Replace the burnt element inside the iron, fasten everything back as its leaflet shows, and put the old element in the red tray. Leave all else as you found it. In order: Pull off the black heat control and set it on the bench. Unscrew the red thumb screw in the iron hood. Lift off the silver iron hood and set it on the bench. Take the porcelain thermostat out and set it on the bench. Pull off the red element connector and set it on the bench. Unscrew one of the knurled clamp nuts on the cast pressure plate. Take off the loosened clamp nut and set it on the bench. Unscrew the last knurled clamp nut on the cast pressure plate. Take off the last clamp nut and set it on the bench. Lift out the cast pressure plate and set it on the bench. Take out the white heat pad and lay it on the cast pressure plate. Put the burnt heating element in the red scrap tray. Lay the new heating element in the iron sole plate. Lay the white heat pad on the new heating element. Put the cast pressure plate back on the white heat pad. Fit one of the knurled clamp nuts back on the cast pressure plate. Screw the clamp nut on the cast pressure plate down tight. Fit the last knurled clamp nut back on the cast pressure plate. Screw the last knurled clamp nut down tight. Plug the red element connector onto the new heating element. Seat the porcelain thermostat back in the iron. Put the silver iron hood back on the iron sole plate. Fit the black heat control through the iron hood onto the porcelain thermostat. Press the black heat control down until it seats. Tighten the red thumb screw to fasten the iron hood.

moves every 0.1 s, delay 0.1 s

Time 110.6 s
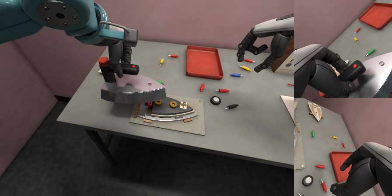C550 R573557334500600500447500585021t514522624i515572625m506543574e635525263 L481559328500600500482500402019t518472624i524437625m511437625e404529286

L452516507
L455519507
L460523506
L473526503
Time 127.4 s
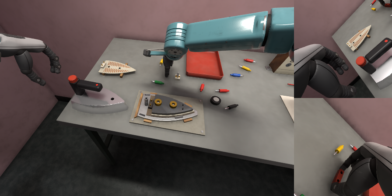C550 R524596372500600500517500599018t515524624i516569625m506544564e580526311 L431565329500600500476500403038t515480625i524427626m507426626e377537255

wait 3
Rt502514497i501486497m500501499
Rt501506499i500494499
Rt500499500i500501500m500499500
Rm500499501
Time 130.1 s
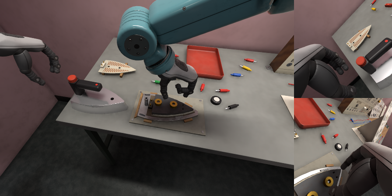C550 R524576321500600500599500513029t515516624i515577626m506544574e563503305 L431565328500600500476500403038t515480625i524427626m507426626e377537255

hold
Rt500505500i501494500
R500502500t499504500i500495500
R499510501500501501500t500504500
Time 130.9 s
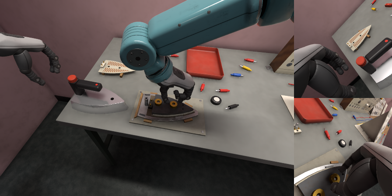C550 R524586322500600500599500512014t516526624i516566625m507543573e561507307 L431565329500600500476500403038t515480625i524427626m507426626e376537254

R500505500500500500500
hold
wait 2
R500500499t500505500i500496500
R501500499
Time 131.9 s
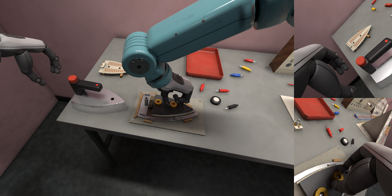C550 R524587322500600500599500513010t515528625i515563626m507543575e561507307 L431565329500600500476500403038t515480625i524427626m507426626e377537255

R499500500500498500500t501516495i502486495m500500497
R499500500500495500500t502523492i503480492
R500500500500491500500t502521493m500500497
R500500500500487500500i504480492m500500497
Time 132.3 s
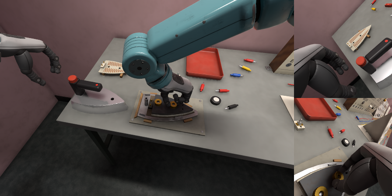C550 R524588322500600500598500520007t516531624i515562625m507544572e561507307 L431565329500600500476500403038t515480625i524427626m507426626e377537255

R500500500500480500500m500500497
R500500500500473500500t500521493m500500497e508491496
R500500500500463500500m500500497
R500500501500453500500
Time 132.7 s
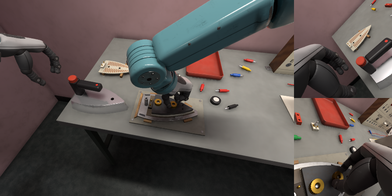C550 R524588322500600500583500556007t515531624i517562625m507544568e565504306 L431565329500600500476500403038t515480625i524427626m507426626e377537255

R500500500500449500500t502521493m500500497e531491493
R500500500500448500500
R500500500499448500500m500500497e544497489
R500500500499448500500
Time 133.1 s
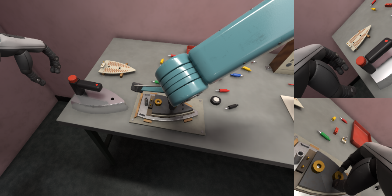C550 R524588322501600500521500598007t515531624i517562625m507544565e581501302 L431565329500600500476500403038t515480625i524427626m507426626e376537255

R500500499500448501500e557514485
R500500499500448501500t503521493m500501499e560527484
R500500500500449500500
R500501500500450500500
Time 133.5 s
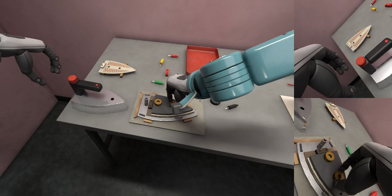C550 R524588322501600500448500586007t516531624i517562625m507545563e603509296 L431566329500600500476500403038t515480625i524427626m507426626e376537255

R500500499500458500500
R500500499499468501500
R500500500499473500500
R500500500500474500500e502504500
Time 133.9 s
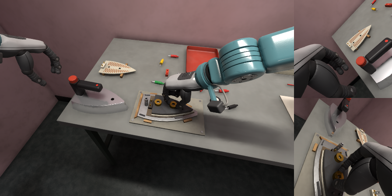C550 R524588322500600500412500548007t515532624i517563625m507545563e606505292 L431566329500600500476500403038t515480625i524427626m507426626e376537255

R500500500500473500500e513527503
R500500500500471500500e514541506 Le500501501
R500500500500470500500e509543508
R500500500500465500500
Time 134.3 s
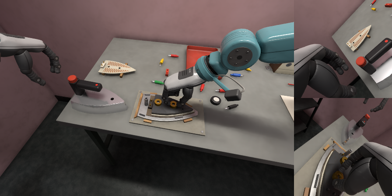C550 R524587322500600500400500510007t516531624i517562625m507545563e611519294 L431565329500600500476500403038t515480625i524427626m507426626e376537255

R500501500500457500500
R500501500500450500500
R500500500500447500500
R500500499500447500500e461509524
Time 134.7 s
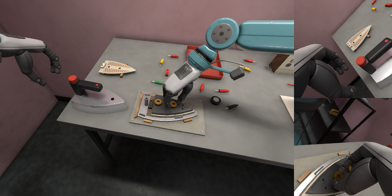C550 R524588322500600500417500445007t516531624i517563625m507545563e602529302 L431566329499600500476500403038t515480625i524427626m507426626e377537255

R500501499500447500500
R500501500500447499500e455501519
R501501500501448499500t504520493
R501500500501457499500e465494510
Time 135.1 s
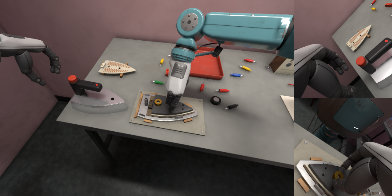C550 R524587322499600500478500402007t516531624i517562625m507545563e585531310 L431565329499600500476500403038t515480625i524427626m507426626e377537255

R501500500500477499500
hold
hold
hold
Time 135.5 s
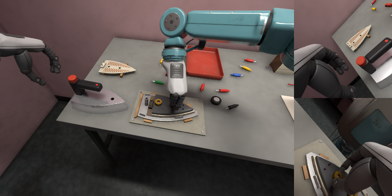C550 R524587322499600499499499400007t518531624i517562625m507545563e580529311 L431565329500600500476500403038t515480625i524427626m507426626e377537255

R500500500500500500500
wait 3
R501500500t501518494i502482494
R502500500501501500500t500508498i500492498
R502499500501503500500t500499500i500501500
R501497500500508499500
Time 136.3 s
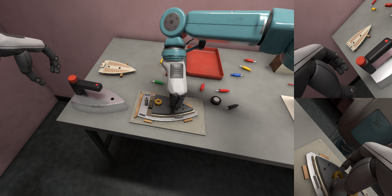C550 R524587322499600500498500400008t517531624i517563625m507545563e580529311 L431565329500600500476500403038t515480625i524427626m507426626e377537255

R501497500500526499500t501499500i501501500
R500498500500545500500t501498500i500502500e537497488
R500500500500554501500t501497500i500503500
R500500500500556501500e546494479
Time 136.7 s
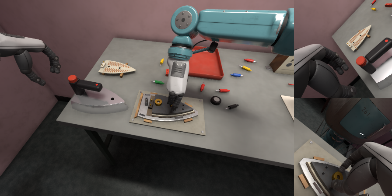C550 R524586322500600500455500411012t517528625i517566626m507545563e593528307 L431565329500600500476500403038t515480625i524427626m507426626e376537255

R500500500500557500500m500500501
R500499500500557500500t499499500i499501500m500499505e539486474
R500499500500552501500t498499500m500500506
R500499500501547501500m500500506e520474479
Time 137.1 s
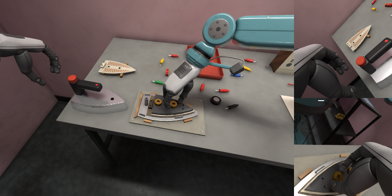C550 R524587322502600500404502472015t517526625i517568626m507544566e608523297 L431565329500600500476500403038t515480625i524427626m507426626e376537255

R500500500501542501500i499500500m500500506
R499499500500535501500t499500500e501467488
R499500499500531501500i499500500m499499503e496474493
R500500499500530500500t499500500e500490496
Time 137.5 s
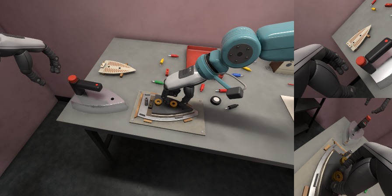C550 R524586322501600500404501528015t516525625i515568626m507544573e610510292 L431565329500600500476500403038t515480625i524427626m507426626e376537255

R500500498500532500500m500500501e504510501
R500500500500537500500e504524506 Le500500500
R499499502500541501500e498528512
R500499502501546501500
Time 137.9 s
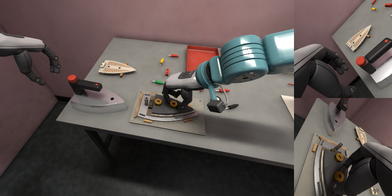C550 R524586321502600500424501565015t515525625i515568626m506543574e611515293 L431565329500600500476500403038t515480625i524427626m507426626e376537254

R500500501501552500500
R499499501500556500500
R499500500500557500500e445493527
R500501500500557499500e442490522
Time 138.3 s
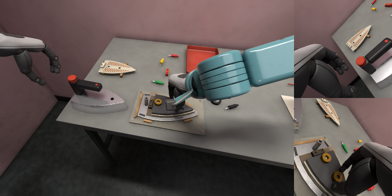C550 R524586322499600499497501600015t515525625i515568626m507544574e593518305 L431565329499600500476500403038t515480625i524427626m507426626e377537255

R500500500500557499500e444492516
R499500499500556499500e447486509
R500501499499556499500e450475501
R500499500500549499500e460480498
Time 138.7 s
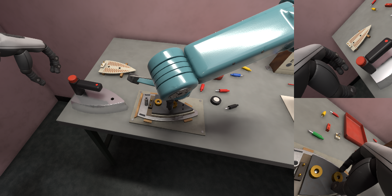C550 R524586321499600500571501571015t515525625i515568626m507544574e571512309 L431565329499600500476500403038t515480625i524427626m507426626e376537255

R500498500500540499500
R500500500499533499500e483501501
R500501500499527500500e480484494 Le500499500
R500500500500515500500
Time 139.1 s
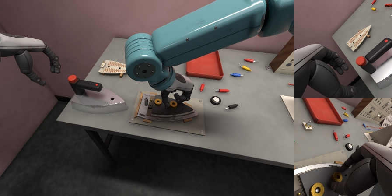C550 R524586321500600499598500521015t515525625i515568626m507544574e562508307 L431565329499600500476500403038t515480625i524427626m507426626e376537254

R500499500e493491496
R500500500500500500500
hold
R500500500t500502500i500498500
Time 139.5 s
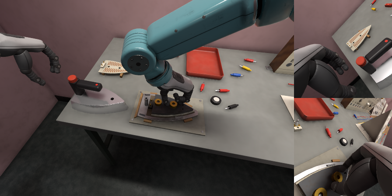C550 R524586321500600499599500512015t515525625i515568626m507544574e560506306 L431565329500600500476500403038t515480625i524427626m507426626e376536254

R500502500t500506500i500494500
R500504500
Rt500505500i500494500
R500501500500499500500t500502499i500497499
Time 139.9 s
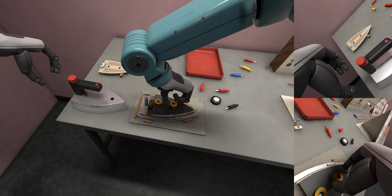C550 R524587321500600500599500513010t515529625i515564626m507544574e560506307 L431565329500600500476500403038t515480625i524427626m507426626e376536254

R500501500500498500500t500507497i501491497m500500499
R500501500500496500500t501513496i502486495m500500497
R500500500500479500500t501516496i503484495
R500500501500459500500t501515496m500500497
